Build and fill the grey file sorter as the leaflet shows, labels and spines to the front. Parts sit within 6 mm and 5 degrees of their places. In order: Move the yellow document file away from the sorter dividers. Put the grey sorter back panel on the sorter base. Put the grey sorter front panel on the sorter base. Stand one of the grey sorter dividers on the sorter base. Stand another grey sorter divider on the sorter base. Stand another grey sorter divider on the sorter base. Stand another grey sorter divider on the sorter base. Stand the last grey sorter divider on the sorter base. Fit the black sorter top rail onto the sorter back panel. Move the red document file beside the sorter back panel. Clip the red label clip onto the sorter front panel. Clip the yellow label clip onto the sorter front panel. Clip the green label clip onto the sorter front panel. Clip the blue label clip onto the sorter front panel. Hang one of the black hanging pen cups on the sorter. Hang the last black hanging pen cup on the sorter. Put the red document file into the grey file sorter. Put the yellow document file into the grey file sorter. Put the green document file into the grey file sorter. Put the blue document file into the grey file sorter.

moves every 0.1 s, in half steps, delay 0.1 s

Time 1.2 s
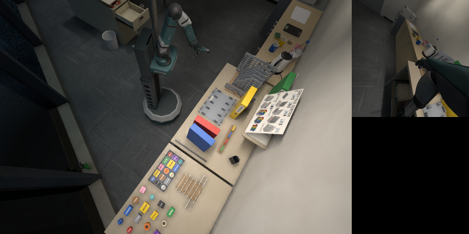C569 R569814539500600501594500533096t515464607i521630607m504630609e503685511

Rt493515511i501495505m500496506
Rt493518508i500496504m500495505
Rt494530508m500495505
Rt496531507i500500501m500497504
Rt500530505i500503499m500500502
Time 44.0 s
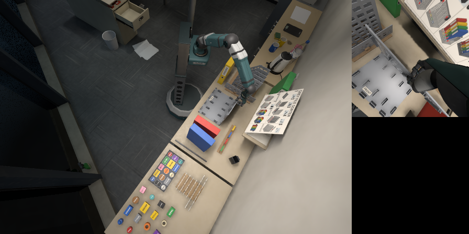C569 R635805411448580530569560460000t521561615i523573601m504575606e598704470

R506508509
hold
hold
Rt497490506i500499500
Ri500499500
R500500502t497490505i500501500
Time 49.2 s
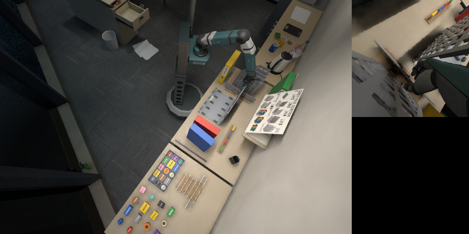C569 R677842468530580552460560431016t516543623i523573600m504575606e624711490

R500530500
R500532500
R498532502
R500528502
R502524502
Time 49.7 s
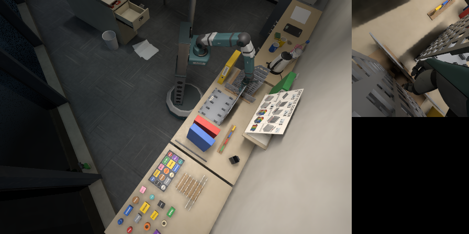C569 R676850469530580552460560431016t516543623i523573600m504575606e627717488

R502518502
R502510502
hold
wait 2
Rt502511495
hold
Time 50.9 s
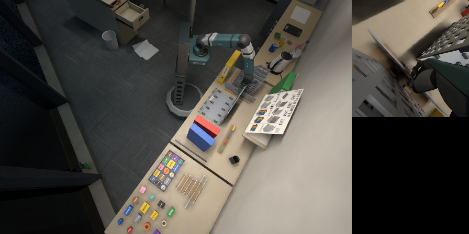C569 R677853469530580552460560431000t519559616i523573600m504575606e628719487

Rt503509493m500499500
hold
Ri500499500
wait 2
R500486500
R500470500
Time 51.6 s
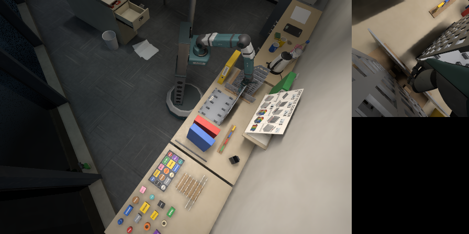C569 R677853469530580552460560431000t520561614i523574600m505576606e628719487

R500454500
R500444500
R498432500500498500500
R496420501500496500500
R495406505500492500500
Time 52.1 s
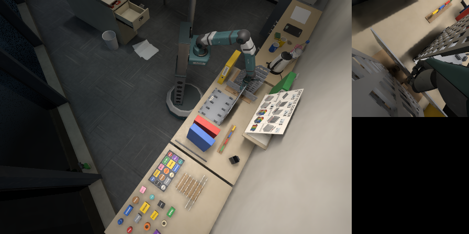C569 R677841469530580552460560431000t521561614i523574600m504576606e624710490

R494400509500488500500t501508494
R494398511500488500500
R494398513500492500500
R490400512498496498500
R482400509
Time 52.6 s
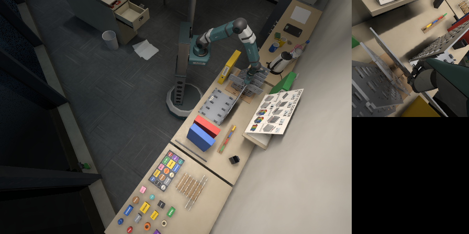C569 R675815471527580554466560427000t520561614i523574600m504576606e612694498

R467402502498506498500
R452406495499512496500
R439414489497520493500
R427422487495526493500
R415440484498534491500
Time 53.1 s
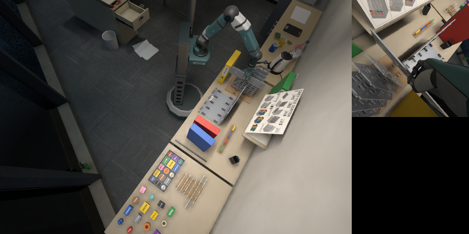C569 R665789471535580549463560429000t520562614i523574600m504576606e592681507

R406458481497540493500
R398480479499546494500
R394500479499550494500
R394520479501554496500
R398534477503554496500
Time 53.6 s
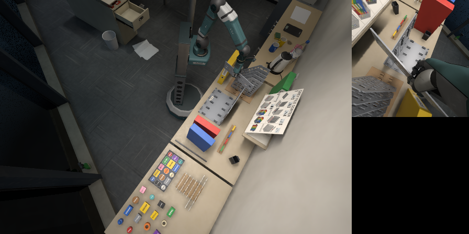C569 R641780466556578530443562445000t520562614i523575600m504576606e570674519

R409552473504554499500
R422570469508552501500
R435582466509548504500
R444588463509546504500
R449592466508544503500
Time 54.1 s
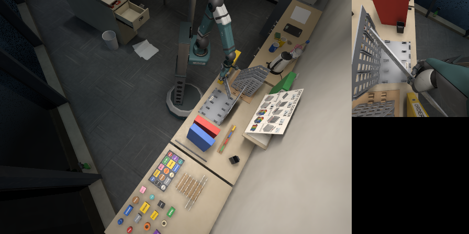C569 R621792460564576506427564476000t520562614i523575600m504576606e570674517

R451594469508544501500
R454596471506542501500
R456596474504542501500
R458596474504542501500
R458596476504542501500
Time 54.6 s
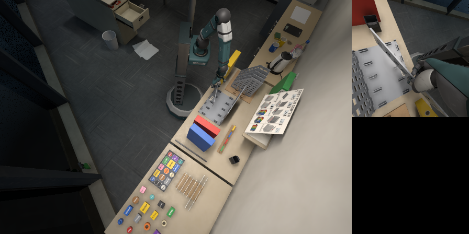C569 R608819451561578485423563513000t520562614i523575600m504576606e580682494

R461594479504538501500
R467586482502534500500
R478566488502524500500
R489544494500512500500
R494522497500506500500
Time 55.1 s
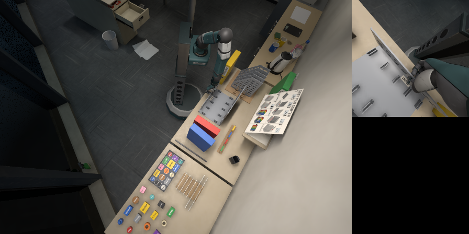C569 R600840445554579470430562537000t520562614i523575600m504576606e586697472

hold
hold
hold
R499506506504494503500
R498512510506490503500
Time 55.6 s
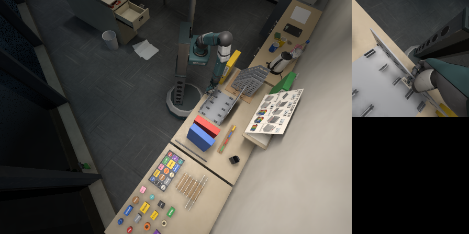C569 R599845445552579468432561540000t520562614i523575600m504576606e586699469

hold
R499502504502498500500
hold
hold
R498502498
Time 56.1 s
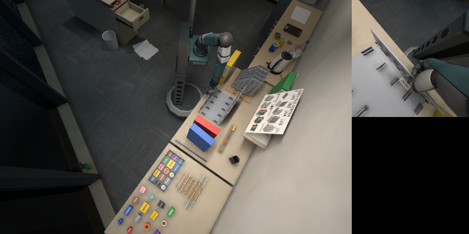C569 R598846446553580472429559538000t520562614i523575600m504576606e587700468

R498508498502500500500
R498514500
R500518500
R500512500
R500506500
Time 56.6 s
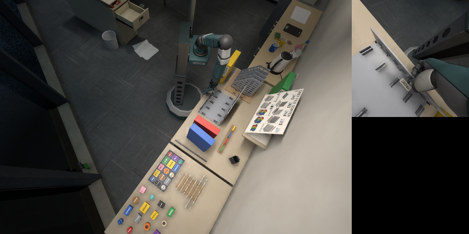C569 R598850446552581473429559539000t520562614i523575600m504576606e587703466

R497502495500502500500
R495500493
R495500493500502500500
R495500493500502500500
R497502495
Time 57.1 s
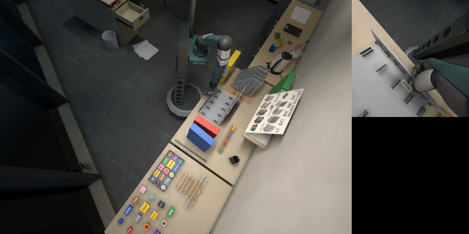C569 R597850445552581472430559540000t520562614i523575600m504576606e587704465

R498504498
hold
hold
hold
R500508500
R502514500
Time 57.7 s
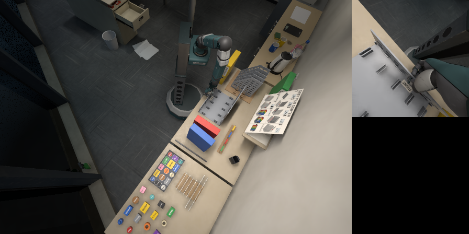C569 R597851445552581472430559540000t520562614i523575600m504576606e587704464

R502516502
R502514502
R502510502500498500500
hold
hold
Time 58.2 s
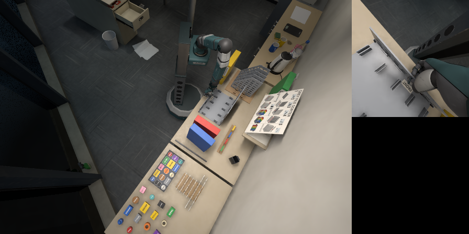C569 R598854445552581473430559540000t520561614i523574600m504576606e588707463

hold
Rt498490506i500499500m500499500
Rm500499500
Rt499489506i500501500m500501500
Rt498489505i500501500m500501500
Rt498491504
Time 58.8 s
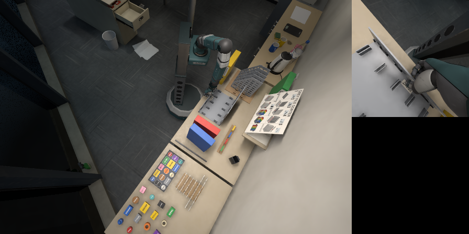C569 R598854445552581473430559540007t518553619i523574600m504575606e588707462

hold
hold
hold
hold
R496486501
R493470503500502500500
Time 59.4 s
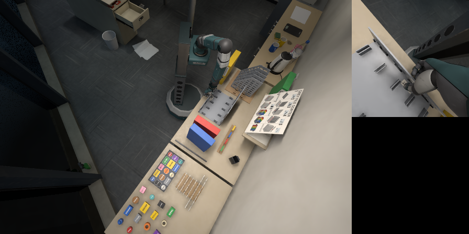C569 R598854445552581473430559540017t516544623i523574600m504576606e588707462

R495450503
R498436502
R500428500
R500430500
R500454500
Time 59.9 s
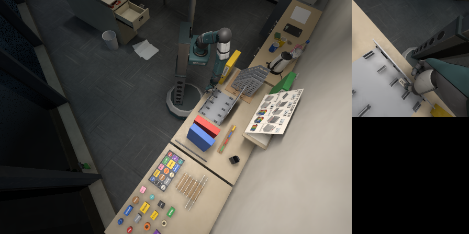C569 R597838446552581472430559540017t516544623i523574600m504576606e584695472

hold
hold
hold
R506490503500496500500t513504499i500497498m500497498
R511482506500492500500t535517491i500495499m500496499
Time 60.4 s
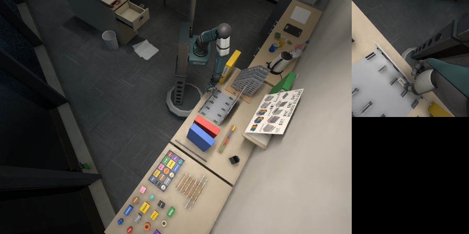C569 R597834446552581472430559540017t516544623i523574600m504576606e582691477

R509486504t546531477i500496500
Rt536542463
Rt517538464
Rt504525474
Rt498511489
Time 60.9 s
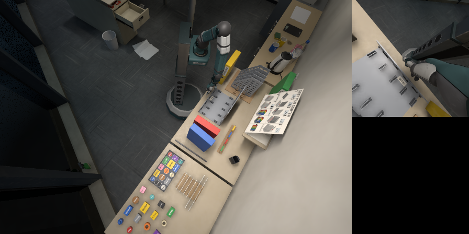C569 R598832446553581474429559538000t568588586i523570599m504572605e582689480

Rt497504496
Rt501492508
Rt501493504
Rt505492504
Rt521478504
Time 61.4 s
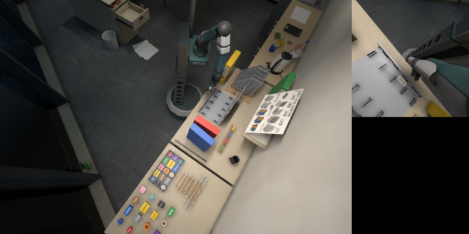C569 R598832446553581474429559538000t567590584i523570599m504572605e582689480

Rt521478504
Rt520477503
Rt513477502
Rt510478502
Rt506480503
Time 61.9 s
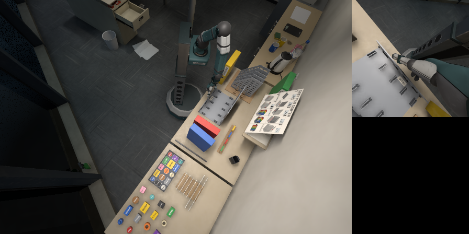C569 R598832447553581474429559538000t593559589i523570599m504572605e582689480

Rt507482500
Rt506481499
Rt504479500
Rt500478503
R504498503500498500500t498479503
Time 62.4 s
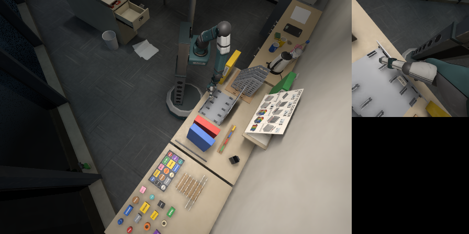C569 R598832447553581474429559538024t601532590i523570599m504572605e582689480

R519484510500488500500t496479503
R537468521500476500500t494479503
R559458533500462500500t493480503
R573456544502452500500t493486503
R580458549502446500500t492491505
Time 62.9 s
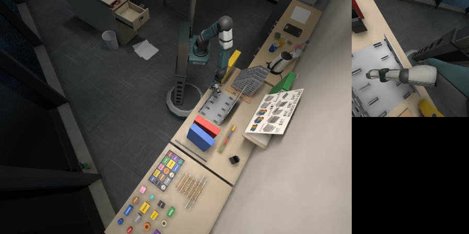C569 R608825452557581486422559522058t594498596i523570599m504572605e584686487

R585462548502442500500t490495507
R587466548504442501500t490496507
R589470547504442501500t489497507
R592470543502444500500t488497507
R594470540502446500500t488498507
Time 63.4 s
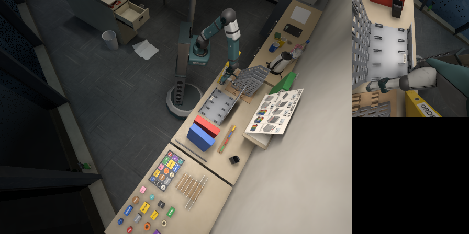C569 R631816467555581518421558482066t579490606i523570599m504572605e589682499

R597470536502448500500t487498507
R598470530500448498500t487498506
R599468524500452498500t487499505
R600466518500456498500t487499505
R602462511499460496500t486499504
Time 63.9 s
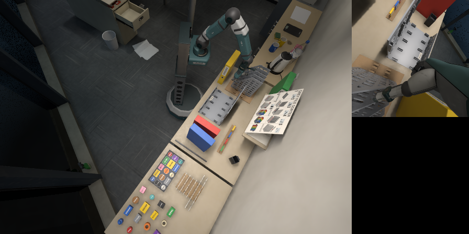C569 R657808477542581542437559449069t559487616i523570599m504572605e598684504

R603460503499464496500t485499504
R601458494499468496500t486500504
R594458487497474493500t485500503
R572468485497482493500t485500503
R547480486497490495500t486501502
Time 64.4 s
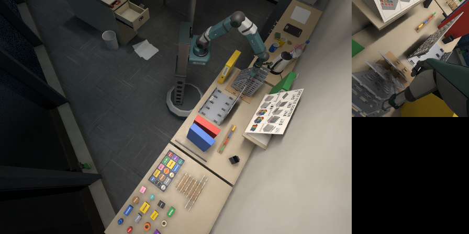C569 R681798477531580551455560433070t539486621i523570599m504572605e608690504

R522490492498496498500t486501501
R507496497t487502501
Rt490501500
hold
Rt497509501
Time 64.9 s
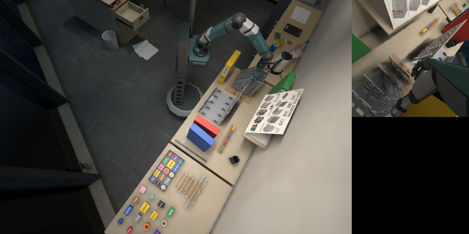C569 R687795475530580552460560431068t517488623i523570599m504572605e610692503

Rt497516502
Rt497529503
Rt497525502
Rt499524500
Rt502523498
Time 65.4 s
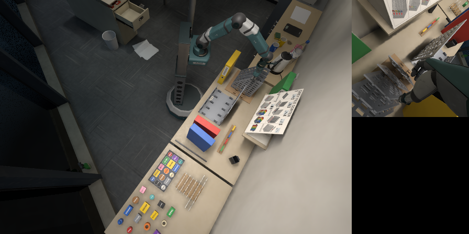C569 R687795475530580552460560431040t512516626i523570599m504572605e610692503

Rt503522497
Rt503518497
hold
Rt501505499
hold
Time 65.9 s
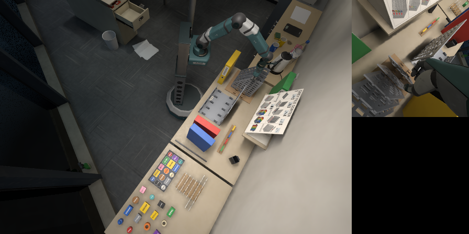C569 R687795475530580552460560431014t516542623i523570599m504572605e610692503

hold
R500512498t500501500
R501526496500498500500
R501534496
R500536498
R500538500
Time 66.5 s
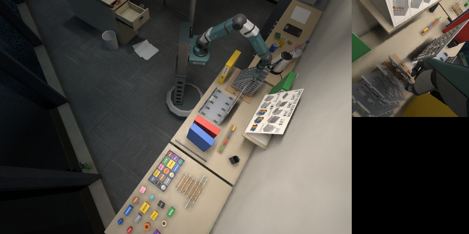C569 R687799474530580552460560431012t516544623i523570599m504572605e612693502

R500538500
R500538502
R500532502t500499500
R502522502
R502512502
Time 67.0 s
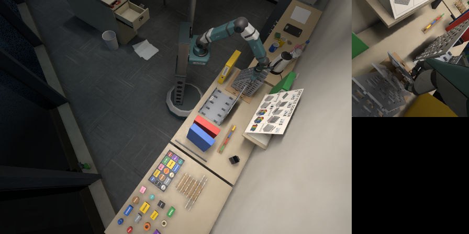C569 R687809474530580552460560431012t516544623i523570599m504572605e616697500

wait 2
R500500500
hold
Rt502510496
Rt502511495
Rt502511495
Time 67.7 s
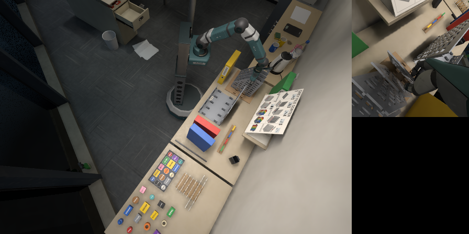C569 R687811475530580552460560431012t516544622i523570599m504572605e617698500

Rt502510494
Rt502510494
Rt502510494
Rt502509493
Rt503509493
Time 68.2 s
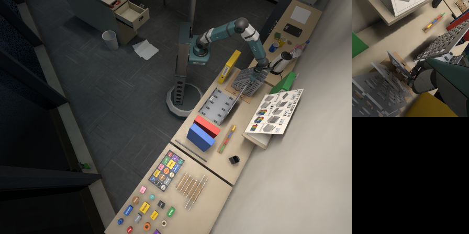C569 R687811475530580552460560431000t519559615i523570599m504572605e617698500

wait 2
R500496500t502508495
R500490500
R500480500
R500472500
R500460500
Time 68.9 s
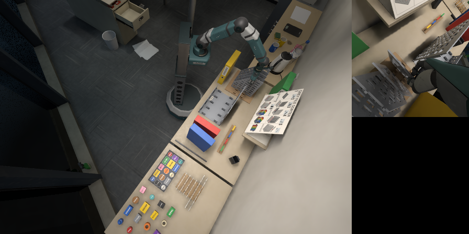C569 R687808475530580552460560431000t520559615i523571599m504573605e616697500

R500452500
R498442500
R492436501
R470426499500496500500
R446416496500494500500
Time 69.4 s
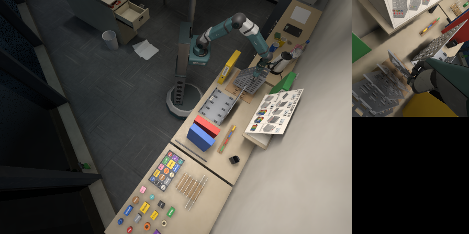C569 R686794475530580552461560430000t520559615i523571599m504573605e610692503

R438408495500492500500
R440404495500490500500
R446404496500490500500
R450402495500490500500
R448400493
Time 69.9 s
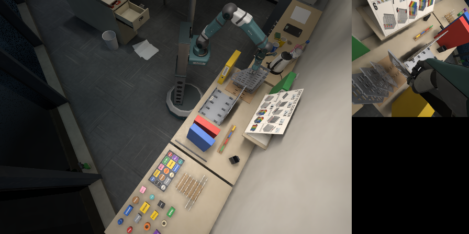C569 R671769474527580554467560427000t520559615i523571599m504573605e592680509

R447402492500494502500
R443404490
R440406485500500500500
R433414479502508502500
R427430476502512502500
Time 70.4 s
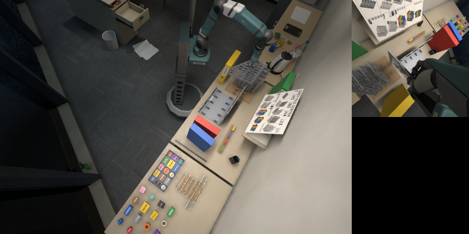C569 R655743471526580554468560426000t520559615i523571599m504573605e577675516

R437466476502514502500
R455502481502514502500
R478522488
R493526495
R498520500
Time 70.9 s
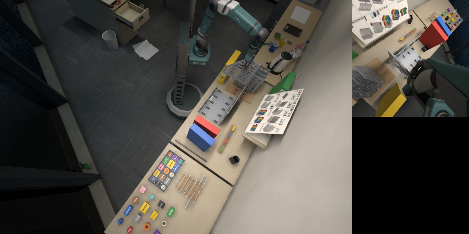C569 R643739466530580552460560431000t520559615i523571599m504573605e569674520

R500512500
hold
hold
R500500500
hold
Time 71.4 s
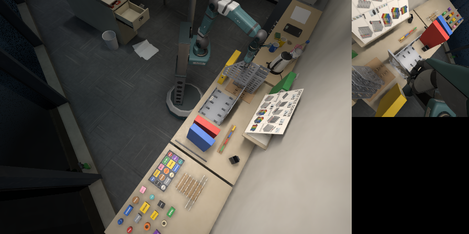C569 R643742466530580552460560431000t520559615i523571599m504573605e570674520

hold
R500500498
R503500496
R505500495
R507502493
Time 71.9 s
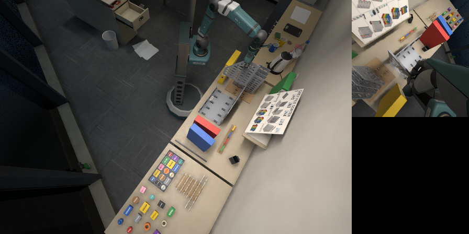C569 R644742466530580552460560431000t520559615i523571599m504573605e570674519

R508508491502500502500
R508514491
R505520493
R500524498
R498526502
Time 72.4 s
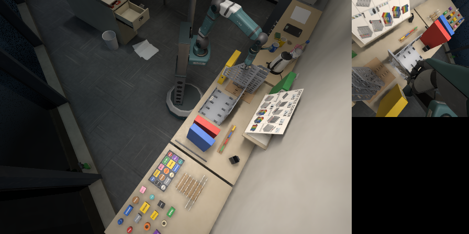C569 R646745464529580553459560431000t520559615i523571599m504573605e573675517

R500524500
R500520500
R500514498
R500508500
R500506500
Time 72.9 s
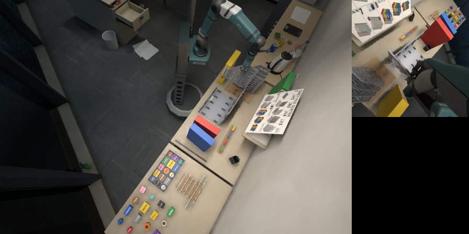C569 R645751464529580553459560431000t520559615i523571599m504573605e573675516

hold
hold
hold
R500512500
R500528500
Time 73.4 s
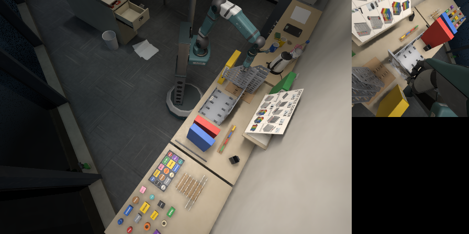C569 R645752464529580553459560431000t520559615i523571599m504573605e574675516

R500544500
R502554498
R502564498
R500570500
R500570500
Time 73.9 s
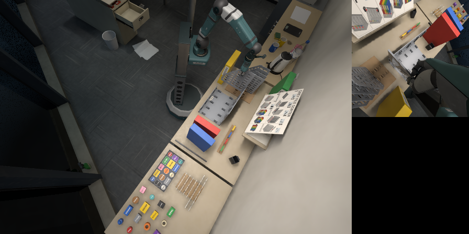C569 R646766464529580553459560431000t520559615i523571599m504573605e577675514

R500570500
R500570500
R500568500
R498560500
R500550500
